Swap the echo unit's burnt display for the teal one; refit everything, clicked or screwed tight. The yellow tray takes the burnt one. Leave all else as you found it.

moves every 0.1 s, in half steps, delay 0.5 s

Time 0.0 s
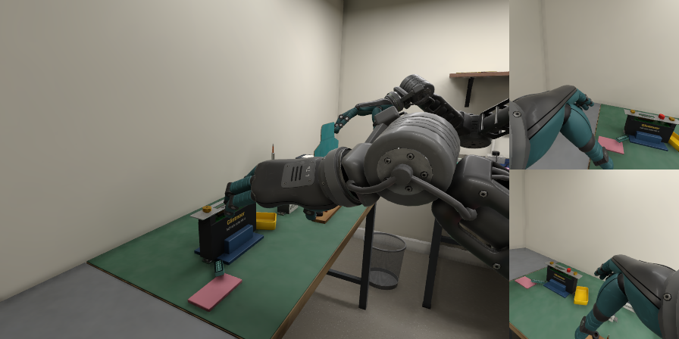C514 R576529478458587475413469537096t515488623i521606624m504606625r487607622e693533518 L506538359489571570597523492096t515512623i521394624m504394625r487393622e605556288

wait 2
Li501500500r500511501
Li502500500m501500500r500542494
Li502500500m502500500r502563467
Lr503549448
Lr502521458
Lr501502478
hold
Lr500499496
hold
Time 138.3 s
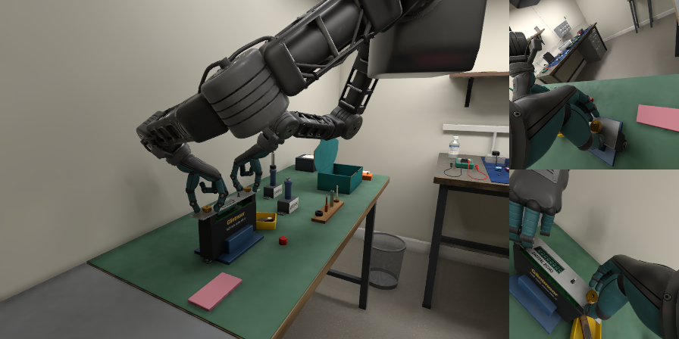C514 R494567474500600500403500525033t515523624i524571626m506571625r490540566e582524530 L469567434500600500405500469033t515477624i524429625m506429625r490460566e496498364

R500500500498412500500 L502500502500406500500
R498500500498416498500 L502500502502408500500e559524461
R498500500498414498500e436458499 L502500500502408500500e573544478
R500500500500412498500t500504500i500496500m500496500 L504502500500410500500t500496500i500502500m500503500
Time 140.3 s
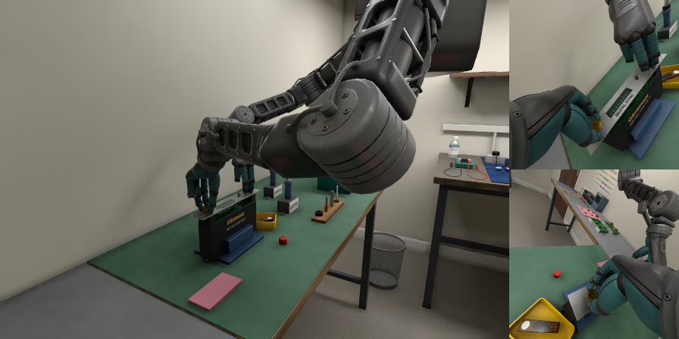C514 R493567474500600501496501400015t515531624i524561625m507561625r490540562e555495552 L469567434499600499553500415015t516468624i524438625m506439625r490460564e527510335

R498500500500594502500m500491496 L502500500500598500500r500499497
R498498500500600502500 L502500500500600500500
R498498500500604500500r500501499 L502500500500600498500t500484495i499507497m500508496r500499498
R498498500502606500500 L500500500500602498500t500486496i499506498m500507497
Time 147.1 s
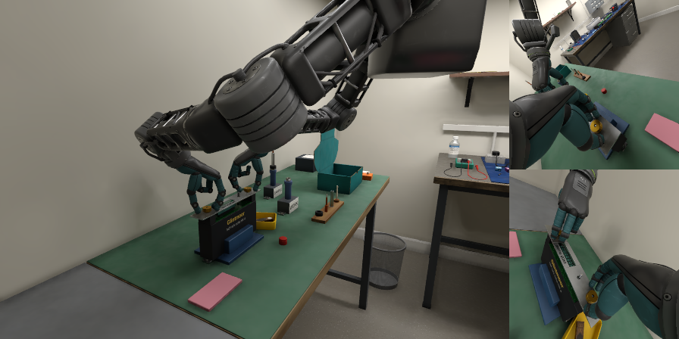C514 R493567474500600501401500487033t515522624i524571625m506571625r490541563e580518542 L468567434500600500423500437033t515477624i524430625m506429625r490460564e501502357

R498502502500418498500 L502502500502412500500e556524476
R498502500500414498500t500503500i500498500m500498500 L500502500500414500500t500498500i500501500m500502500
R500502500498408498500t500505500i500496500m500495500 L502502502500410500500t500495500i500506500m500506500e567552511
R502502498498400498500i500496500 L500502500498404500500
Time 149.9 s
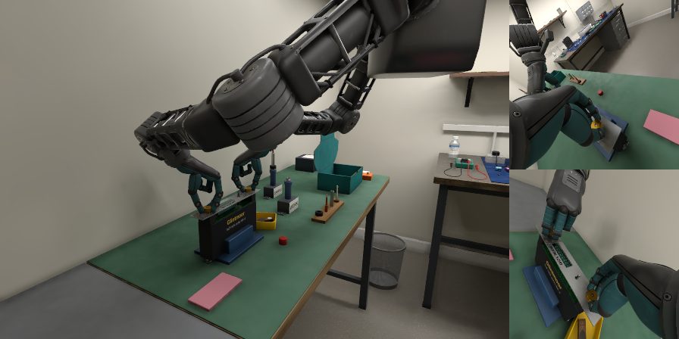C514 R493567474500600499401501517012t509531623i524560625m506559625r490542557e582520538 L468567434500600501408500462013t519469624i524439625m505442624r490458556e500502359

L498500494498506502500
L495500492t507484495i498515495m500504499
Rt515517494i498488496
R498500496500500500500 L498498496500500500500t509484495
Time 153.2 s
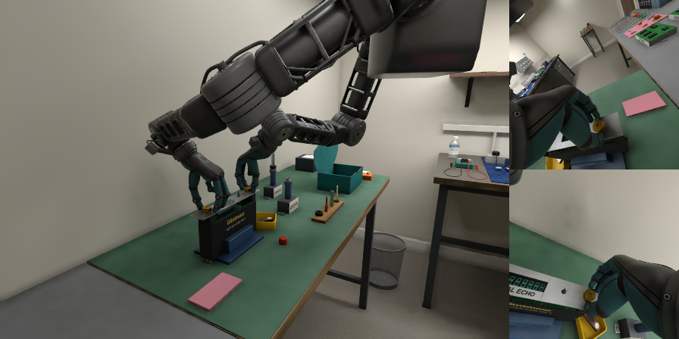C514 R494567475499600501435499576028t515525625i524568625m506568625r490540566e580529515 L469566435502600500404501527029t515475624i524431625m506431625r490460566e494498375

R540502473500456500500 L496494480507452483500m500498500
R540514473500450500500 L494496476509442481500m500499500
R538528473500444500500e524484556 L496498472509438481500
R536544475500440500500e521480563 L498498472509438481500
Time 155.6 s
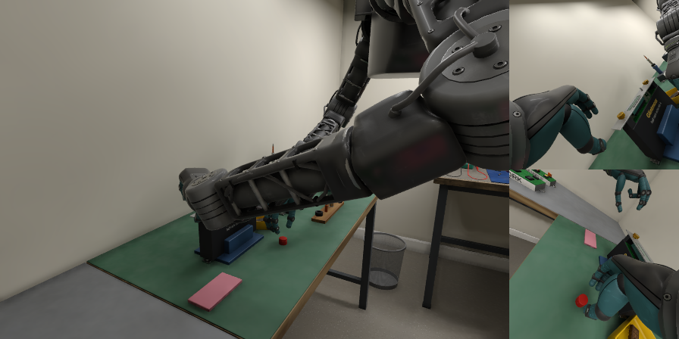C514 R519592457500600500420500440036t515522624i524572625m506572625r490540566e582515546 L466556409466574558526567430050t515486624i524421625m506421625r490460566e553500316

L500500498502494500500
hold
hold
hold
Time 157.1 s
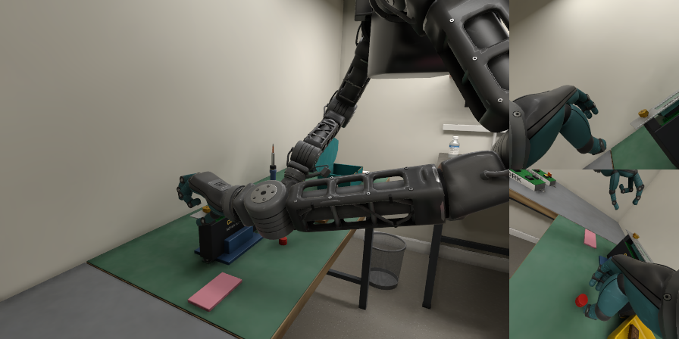C514 R519592457500600500420500440036t515522624i524572625m506572625r490540566e582516546 L466555403442566548551575457050t515486624i524421625m506421625r490460566e584516337

R502526498t500505500i500496500m500495500
R500522500
R500516500i500496500m500495500
Rt500503500i500496500m500495500
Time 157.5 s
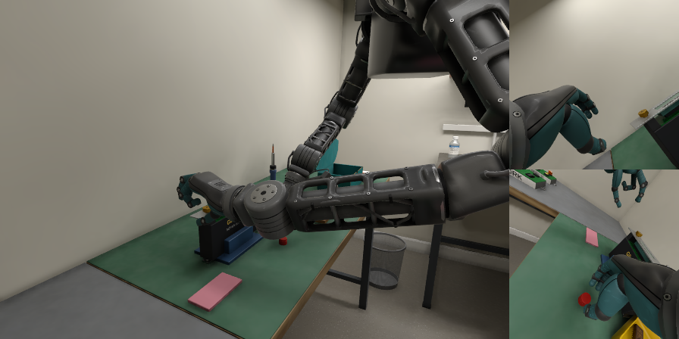C514 R519595457500600500420500440036t515522624i524572625m506572625r490540566e582516545 L466555404442566548551575457050t515486624i524421625m506421625r490460566e584516337

R500502500t500503500i500496500m500495500
Rt500503500i500495500m500495500
Rt500504500i500495500m500495500
Rt500499500i500495500m500499500
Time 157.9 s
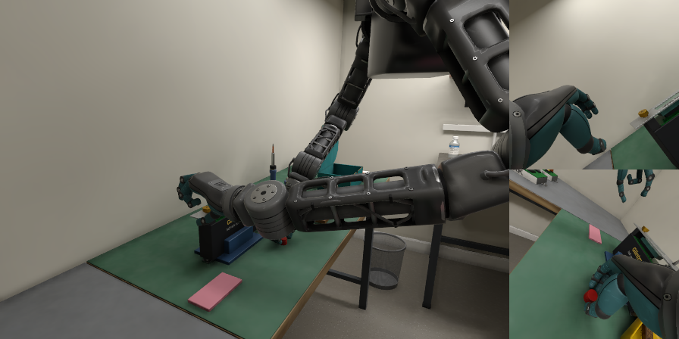C514 R520600456500600500420500440027t515526624i524569625m506568625r490540566e583518542 L466555403442566548551575457050t515486624i524421625m506421625r490460566e584516337

Ri500495500
Rt500507498i499498499m500496498
Rt501515496i499497498m500493497r500500497
Rt501512497i499498499m500495498
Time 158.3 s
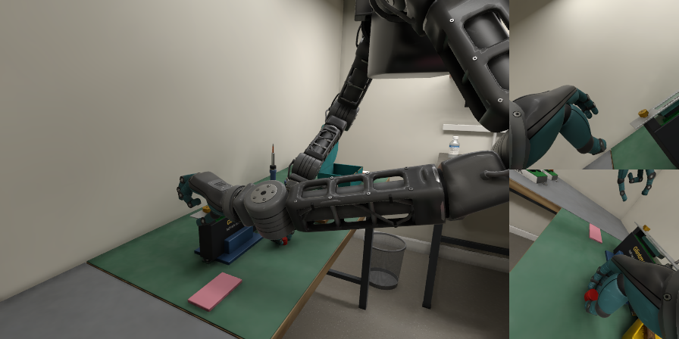C514 R520601456500600500420500440020t515528624i524563625m506563626r490540566e583518542 L466555403442566548551575457050t515486624i524421625m506421625r490460566e584516337

Rt501511498i499496499m500494498r500500497
R500498500t501512497i499494498m500493497r500500497
R500492500t500513496
R498482500t500514496m499492497r500501497
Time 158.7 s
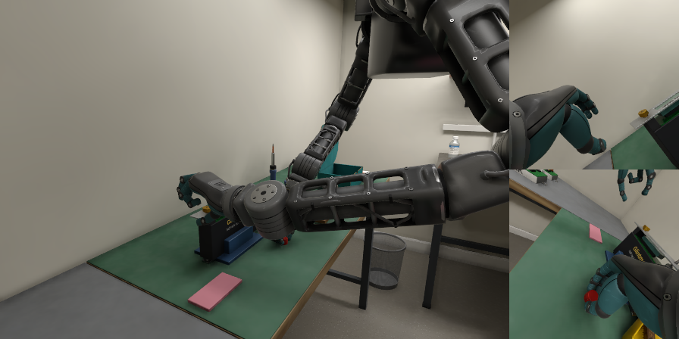C514 R520601456500600500420500440018t515528624i524561625m506561625r490540566e583518542 L466555403442566548551575457050t515486624i524421625m506421625r490460566e584516337

R494464500r500501497
R488448503498502498500i499494498
R476430506498506498500m500493497r500501497e482480521
R467418509500508500500e477478520
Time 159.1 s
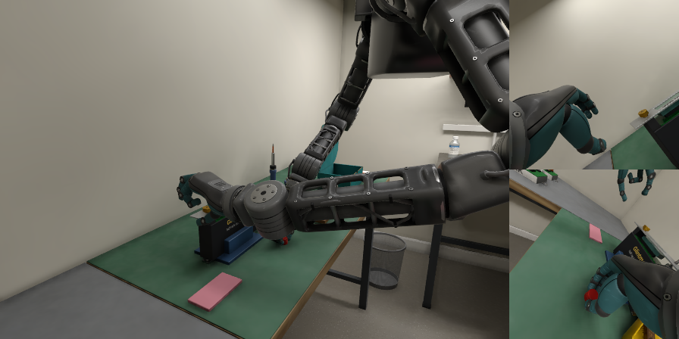C514 R520601456500600500420500440016t516530624i524561625m506561625r490540561e583518542 L466555403442566548551575457050t515486624i524421625m506421625r490460566e584516337

R461410509500510500500e475480518
R461408511500510500500e473480514
R453410512500510500500
R445416512500510500500
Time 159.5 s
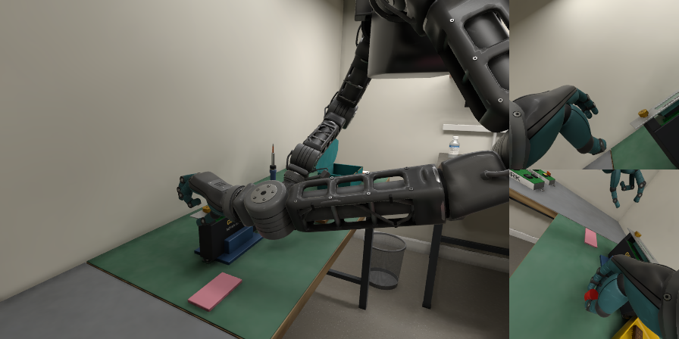C514 R518592457500600499419500441016t516530624i524561625m506561625r490542558e582517545 L466555403442566548551575457050t515486624i524421625m506421625r490460566e584516337

R435430513500510500500
R429444516500510500500
R431464515502510500500
R441482513500508500500
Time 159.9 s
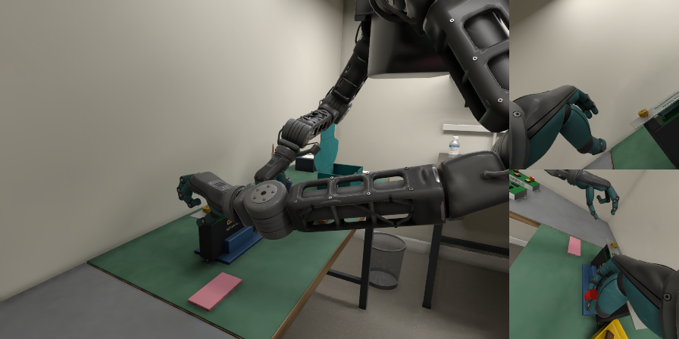C514 R510573459500600499415500447016t516530624i524561625m506561625r490542556e577512549 L466555404442566548551575457050t515486624i524421625m506421625r490460566e584516337

R459494509500506500500
R476498506
R488500503
hold
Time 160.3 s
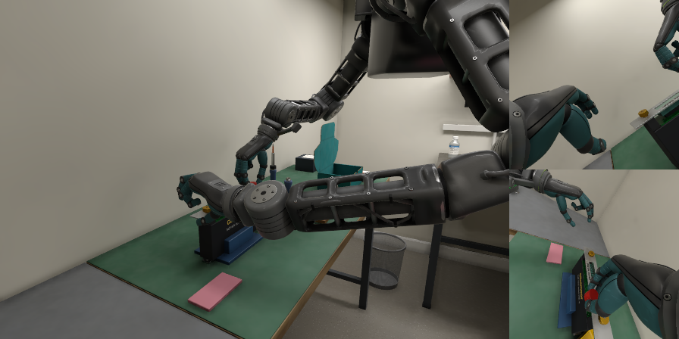C514 R496559462500600499411500454016t516530624i524561625m506561625r490542556e569509549 L466555403442566548551575457050t515486624i524421625m506421625r490460566e584516337

hold
R500500500
hold
hold
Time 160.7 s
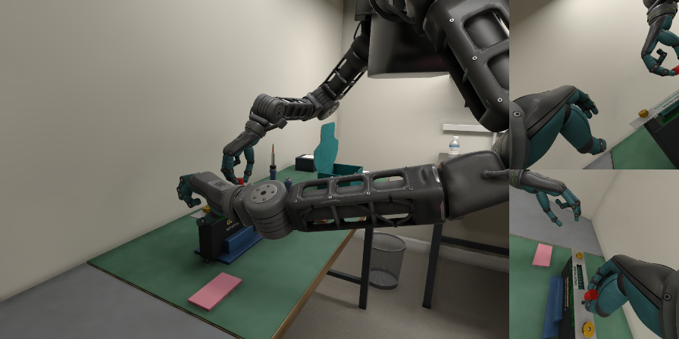C514 R488557463500600499410500457016t516530624i524561625m506561625r490542556e565508547 L466555403442566548551575457050t515486624i524421625m506421625r490460566e584516337

R500502500t499515495m500492496r500501500
R500508502t499516495i499493498
R500512502
R500512502
R500512502
R500512502t501516495m500490496
R500512500t501517495
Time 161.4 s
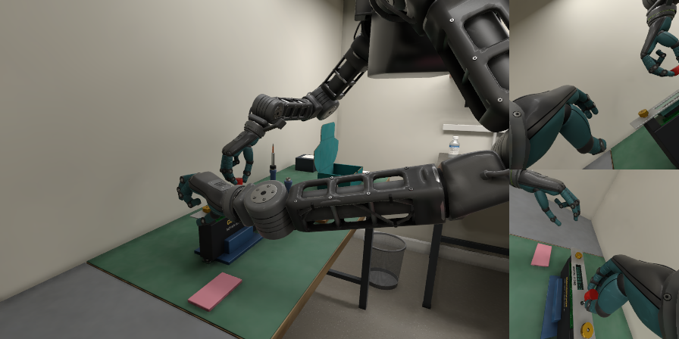C514 R487557464500600500410500457016t516530624i524561625m506561625r490543556e564508547 L466555403442566548551575457050t515486624i524421625m506421625r490460566e584516337

R500510500
R500508500t501518495i498492498
R500506500t501518494
R500506500t502519494i499492497m499489495
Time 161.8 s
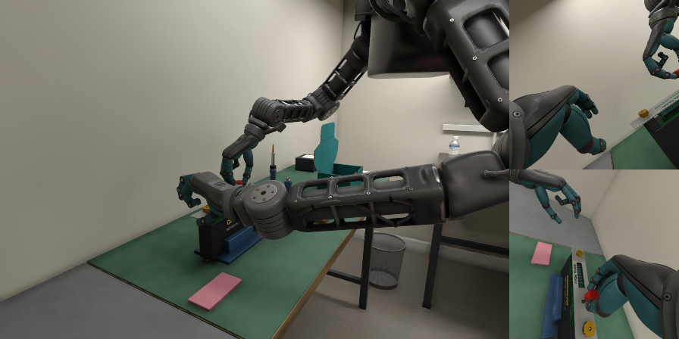C514 R487560464500600500410500457016t515530624i524561625m506561625r490543556e565508547 L466555403442566548551575457050t515486624i524421625m506421625r490460566e584516337

R500506500
R500506500e496496504
R500506500
R500506500
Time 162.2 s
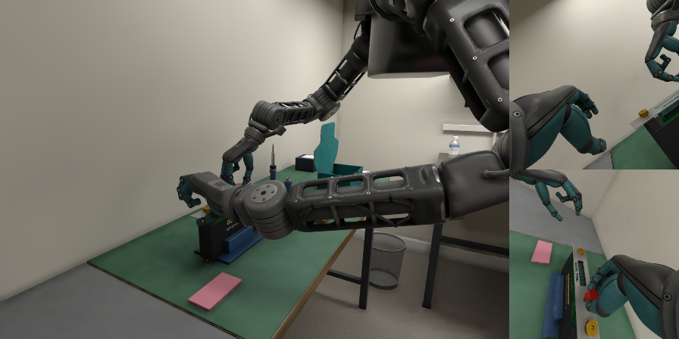C514 R487562464500600500410500457016t515530624i524561625m507561625r490543556e565509546 L466555403442566548551575457050t515486624i524421625m506421625r490460566e584516337

R502508500
R502508500
R502508500
R500506500
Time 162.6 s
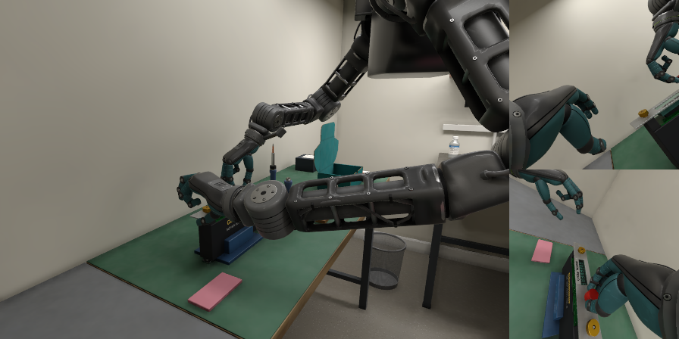C514 R487563464500600499410500457015t515530624i524561625m506561625r490543556e565509546 L466555403442566548551575457050t515486624i524421625m506421625r490460566e584516337

R500504500i498491497
Rt501520493
hold
hold
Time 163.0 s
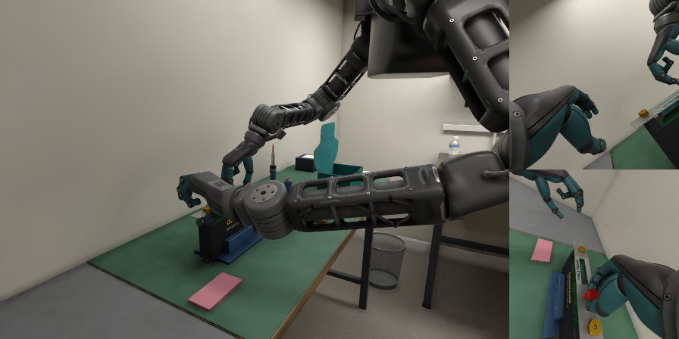C514 R487565464500600499410500457015t515530624i524561625m506561625r490543556e565509546 L466555403442566548551575457050t515486624i524421625m506421625r490460566e584516337

Rt501513496i499494498m500493497
Rt500503499i500499499m500498499
Rt500498500i500502500m500501500
Rt500497500i500503500m500503500
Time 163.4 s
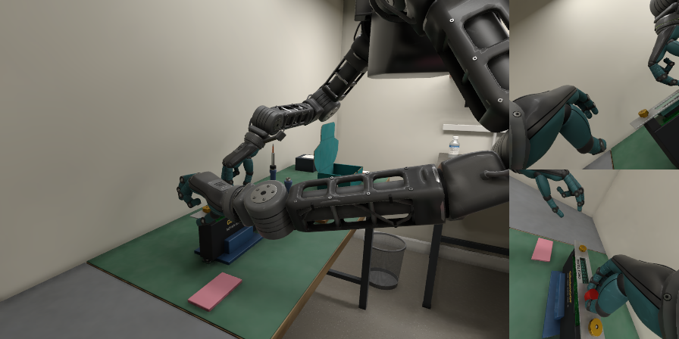C514 R487566464500600500410500457015t515530624i524561625m506561625r490543556e565509546 L466555403442566548551575457050t515486624i524421625m506421625r490460566e584516337

Rt500495500i500506500m500507500r500499501
Rt500495500i500506500m500507500r500498505
R500500500t500498500r500499505
Rm500501500r500499506
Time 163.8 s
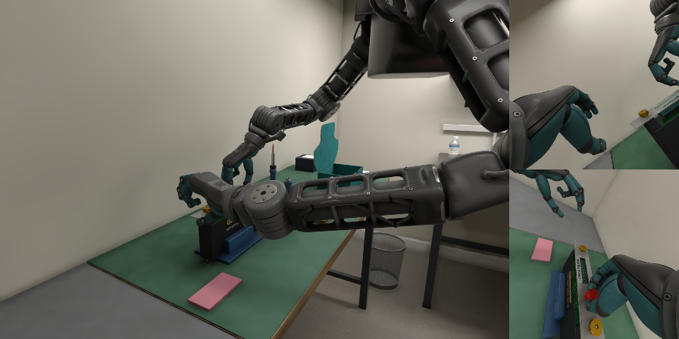C514 R487566464500600500410500457017t516530624i524561625m506561625r490543556e565509546 L466555403442566548551575457050t515486624i524421625m506421625r490460566e584516337

R500498500r500499505
R500490500
R500478500r500499502
R496470500
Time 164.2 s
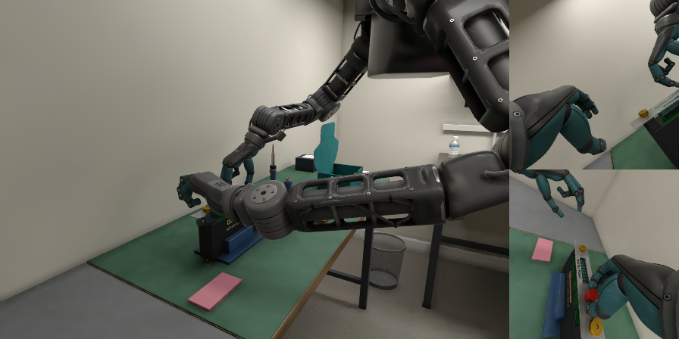C514 R487566464500600500410500457028t515525624i524567625m506568625r490542558e565509546 L466555403442566548551575457050t515486624i524421625m506421625r490460566e584516337

R490472497
R475484490
R465498487
R471510490
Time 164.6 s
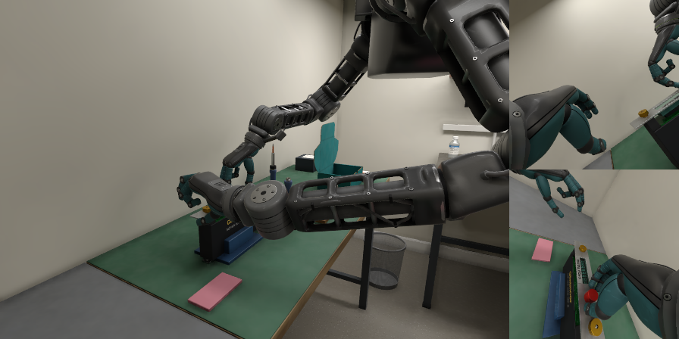C514 R487565464500600500410500457030t515524624i524569625m506569625r490541565e565509546 L466555403442566548551575457050t515486624i524421625m506421625r490460566e584516337

R486518495
R496522498
R498522500
R502528502
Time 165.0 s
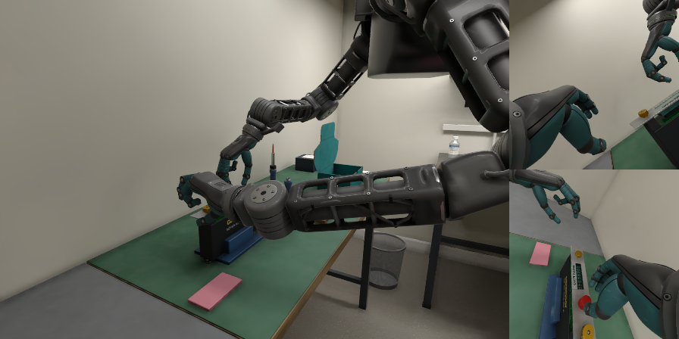C514 R485560463500600500410500457030t515524624i524569625m506569625r490540566e563508546 L466555404442566548551575457050t515486624i524421625m506421625r490460566e584516337

R504532502
hold
Rt499505501
R508530503t499506501
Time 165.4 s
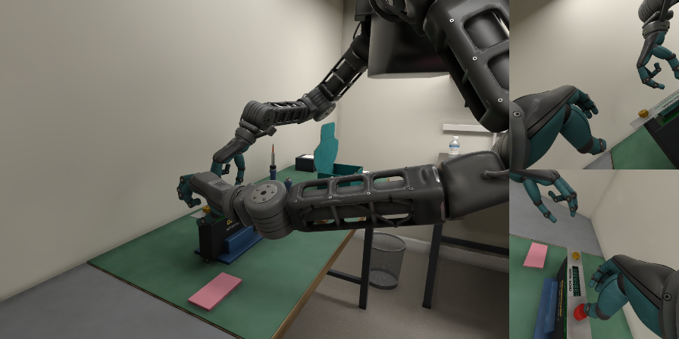C514 R481562462500600499410500457031t515523624i524569625m506569625r490540566e560509543 L466555404442566548551575457050t515486624i524421625m506421625r490460566e584516337

hold
R508528503t499507500
R508520503
R508508503t500504500i499503500m500503500
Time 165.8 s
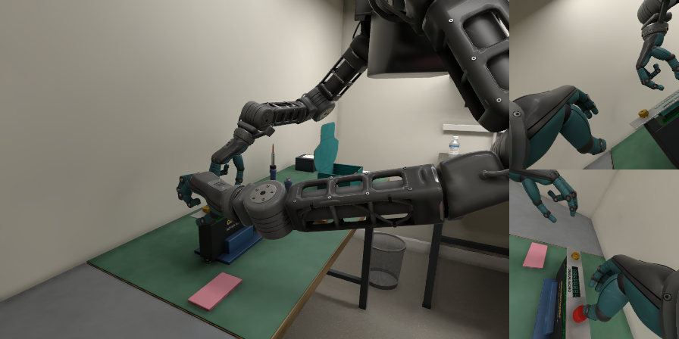C514 R480562462501600499410500457033t515521624i524569625m506569625r490540566e559509542 L466555404442566548551575457050t515486624i524421625m506421625r490460566e584516337

R508496505
R515488507t500501500
R527488510t500498500
R533500513t500496499
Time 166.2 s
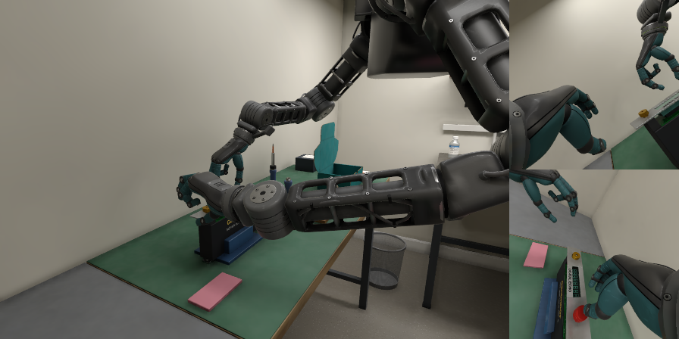C514 R480562461501600500410501457032t515522625i524569625m506569625r490540566e559509542 L466555404442566548551575457050t515486624i524421625m506421625r490460566e584516337

R525518508
R510528503t500505500i500497500m500495500
R502530500t500504500e502502498
R500524500t500504500i500497500m500495500
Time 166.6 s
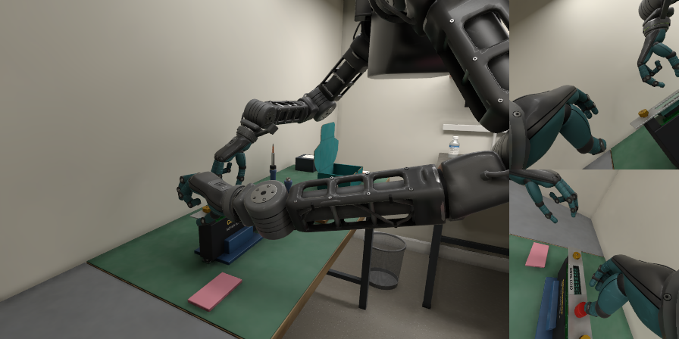C514 R483560463500600500410500457031t515526625i523572625m506572625r490540566e561509543 L466555403442566548551575457050t515486624i524421625m506421625r490460566e584516337

Rt500504500i500497500m500495500
Ri500497500m500495500
R500500500t500499500i500497500m500495500
Ri500497500m500495500
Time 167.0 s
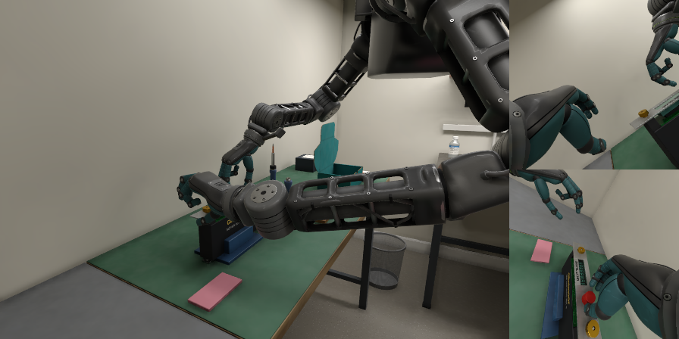C514 R487564464500600500410500457029t515525624i523571625m506569625r490540566e565509546 L466555403442566548551575457050t515486624i524421625m506421625r490460566e584516337

Ri500497501m500495500
Ri500497501m500500499
Ri500495500m500501499
Ri500493499
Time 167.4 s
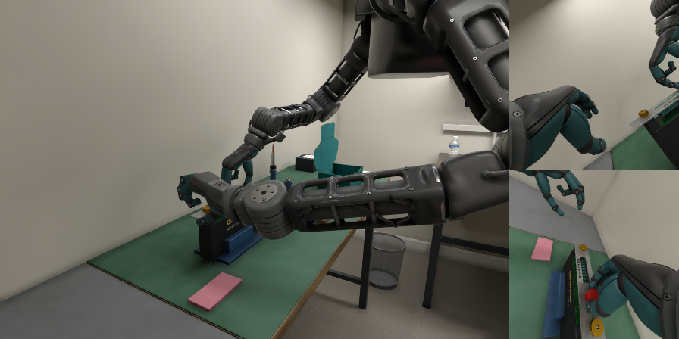C514 R487567464500600500410500457021t515528625i523567625m506563625r490540566e565509546 L466555404442566548551575457050t515486624i524421625m506421625r490460566e584516337

Rt500502500i500498499m500499500
Rt501509498i499496498m500496498r500501499
Rt501511497i499495498m500495498r500500497
Rt501508498
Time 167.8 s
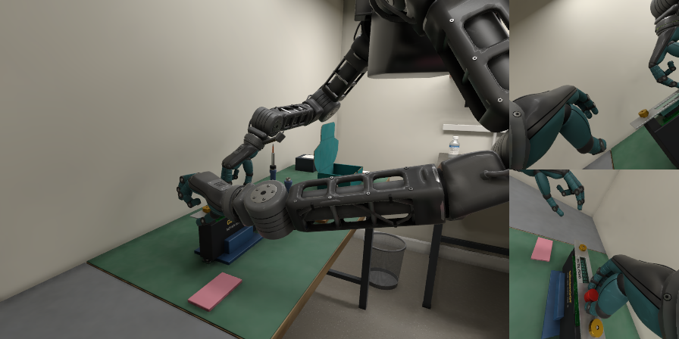C514 R487567464500600500410500457021t515526624i523563626m506562625r490540566e565509546 L466555403442566548551575457050t515486624i524421625m506421625r490460566e584516337

Rt501509498i499493498m499495498r500500497
Rt501511497i499492498m499494498r500500497
Rt501512497
Rm500494498r500501497
R500496500
Rr500501497
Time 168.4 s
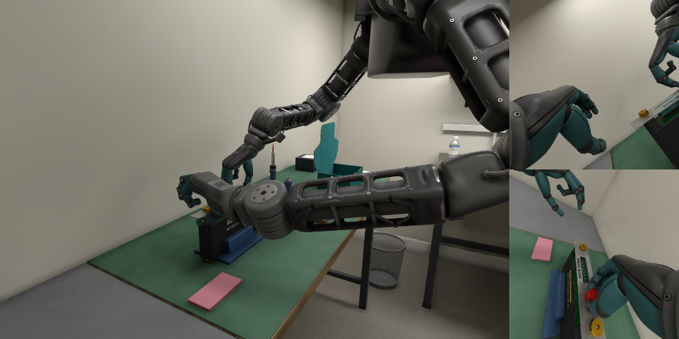C514 R487567464500600500410500457017t515529624i524562625m507561625r490540563e565509546 L466555403442566548551575457050t515486624i524421625m506421625r490460566e584516337

R500496500t502513496i498492497r500501498
Rt502515496i498491497m500492497r500501498
Rt502517495i498490496m500491496r500501499
Rt502518494i498489496r500501499
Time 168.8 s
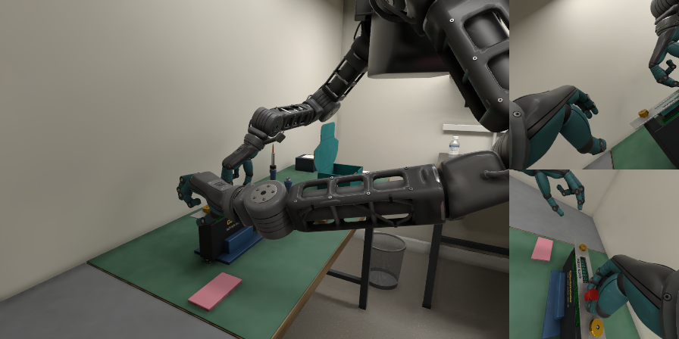C514 R487567464500600500410500457016t515529624i524561625m506560625r490540560e565509546 L466555403442566548551575457050t515486624i524421625m506421625r490460566e584516337

Rm499491496
hold
R500500500
hold
hold
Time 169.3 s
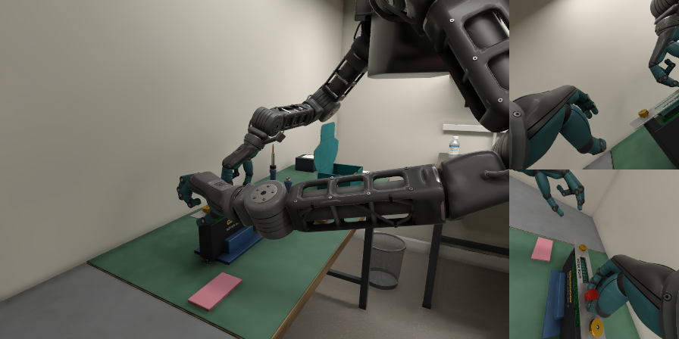C514 R487567464500600500410500457016t515530624i524561625m507560625r490543556e565509546 L466555403442566548551575457050t515486624i524421625m506421625r490460566e584516337

hold
Rt502513496i499492497m500493497
Rt501505499i500497499m500498499
Rt500499500i500501500m500501500
Rt500497500i499503500m500503500
Rt500495500i499505500m500505500
Rt500491500i500511500m500512500r500498504
Rt500495500i500509500m500509500r500499505
Ri500505500r500500506
R500498500r500499506
R500488500
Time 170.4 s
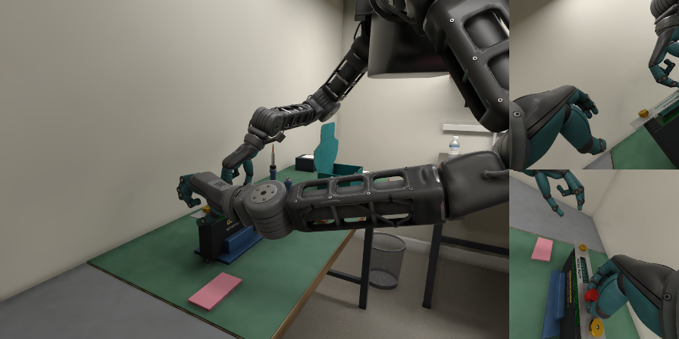C514 R487567464500600499410500457021t514527624i524563625m506563625r490543556e565509546 L466555403442566548551575457050t515486624i524421625m506421625r490460566e584516337

R500476502t501494500i500506500m500506500r500499503
R500460504500500502500i500507500m500507500
R505448508496500506500
R509452517491502519500
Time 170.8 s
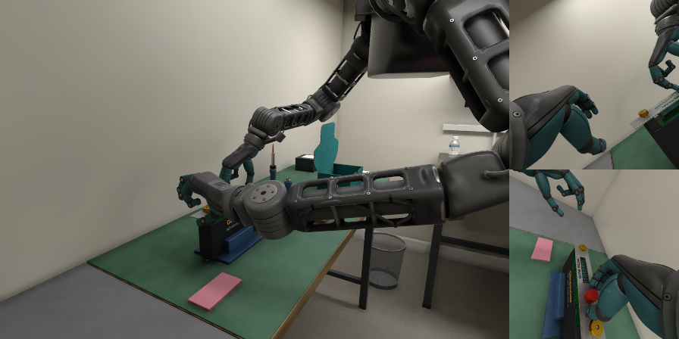C514 R487566464500600500410500457036t514521624i524573625m506572625r490542562e565509546 L466555403442566548551575457050t515486624i524421625m506421625r490460566e584516337

R514462529486506531500
R519466539479508546500
R520462547476508554500
R524464546478506552500
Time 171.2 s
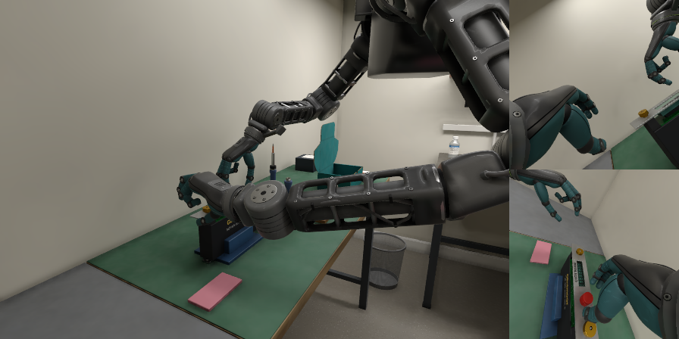C514 R487560464499600499410498457047t515516624i524578625m506578625r490540566e565508547 L466555403442566548551575457050t515486624i524421625m506421625r490460566e584516337

R521468540480506550500
R517474537481506546500
R517478533483506541500
R514482529487506535500e610540421
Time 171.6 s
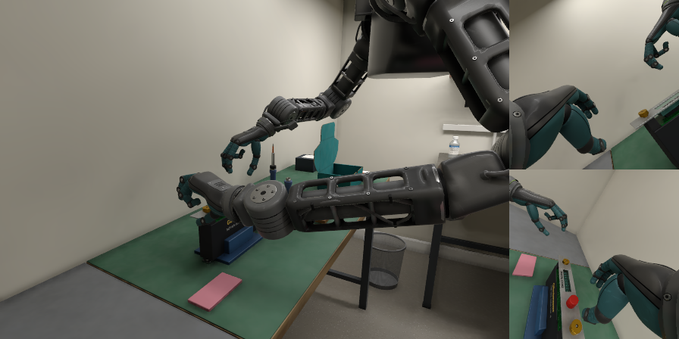C514 R489551471473595488412470462049t515515624i524579625m506579625r490541566e578507554 L466555403442566548551575457050t515486624i524421625m506421625r490460566e584516337

R512490521492504525500e586536421
R507498515495502514500
R503500510498502506500
hold
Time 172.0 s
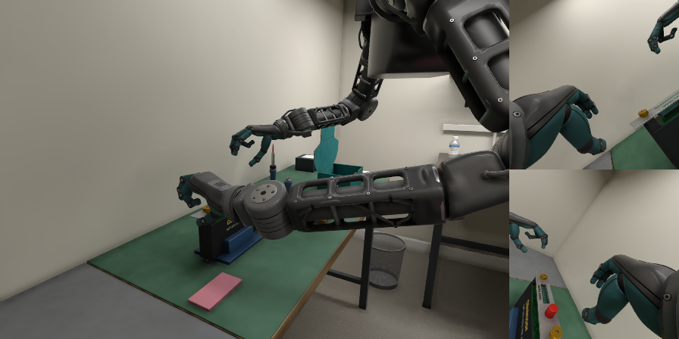C514 R492543478442578477427437472049t515515624i524579625m506579625r490541566e604510555 L466555403442566548551575457050t515486624i524421625m506421625r490460566e584516337

hold
hold
hold
hold
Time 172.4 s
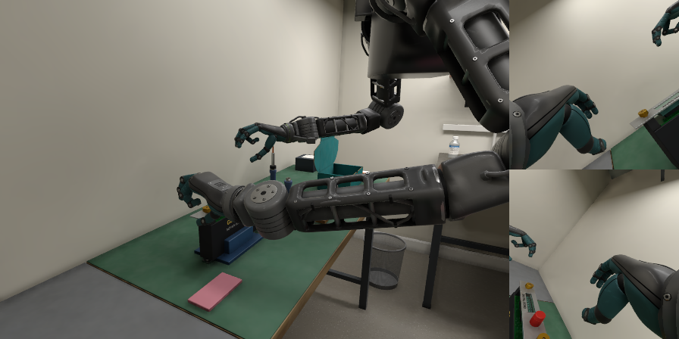C514 R493540482430567474437425477049t515515624i524579625m506579625r490541566e622517540 L466555403442566548551575457050t515486624i524421625m506421625r490460566e584516337

hold
hold
hold
hold
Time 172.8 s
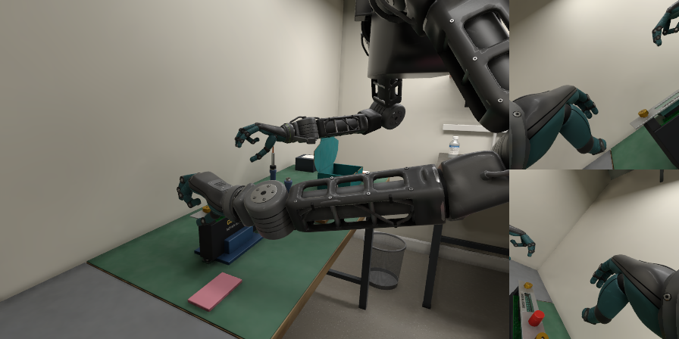C514 R493540482429566475438425477049t515515624i524579625m506579625r490541566e623517539 L466555403442566548551575457050t515486624i524421625m506421625r490460566e584516337

hold
hold
hold
hold
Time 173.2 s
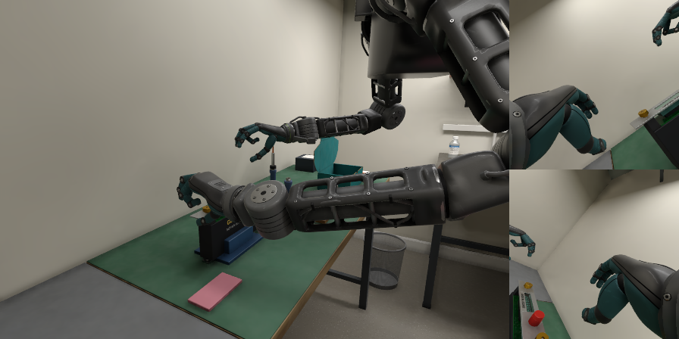C514 R493540482429566475438425477049t515515624i524579625m506579625r490541566e623517539 L466555403442566548551575457050t515486624i524421625m506421625r490460566e584516337

hold
hold
hold
hold
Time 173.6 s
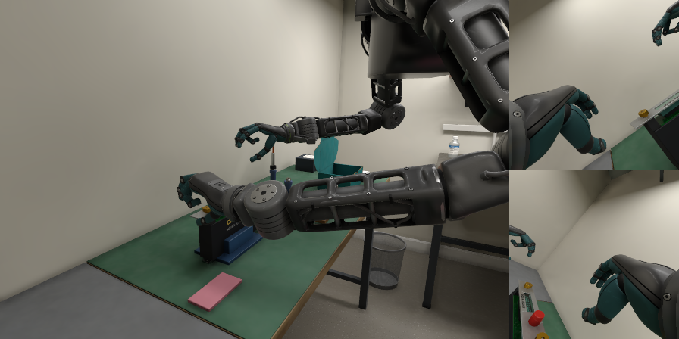C514 R493540482429566475438425477049t515515624i524579625m506579625r490541566e623517539 L466555403442566548551575457050t515486624i524421625m506421625r490460566e584516337

done
